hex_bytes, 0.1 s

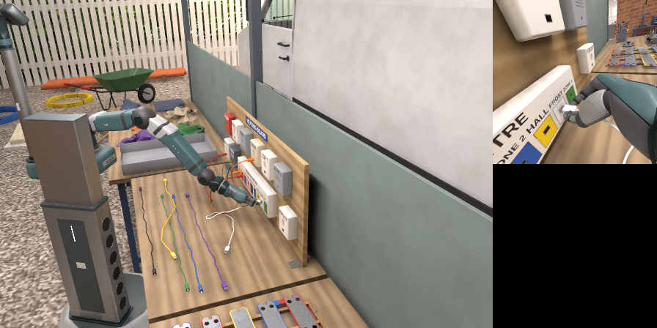R 6 837 1501, 73 60 33, 42 0 -91, 4, tips 16 33 124, 16 59 126, 7 45 62. Base. Camera 964, -2 40 92, 100 4 0

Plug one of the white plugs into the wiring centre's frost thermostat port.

8067F880A80F8007F3FFF8008008007F28037FE800800800800800800
